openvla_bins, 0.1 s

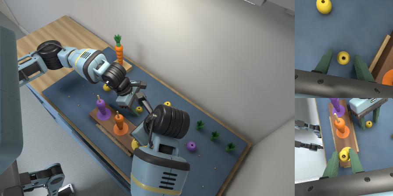R -28 101 637, -38 22 90, 66 -62 43, 25. L -36 47 854, 41 64 65, -36 77 -52, 50. Base. Camera 774, 3 -55 -84

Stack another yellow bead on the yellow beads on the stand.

128 138 143 128 128 128 54 128 128 129 128 128 128 117 128 128 128
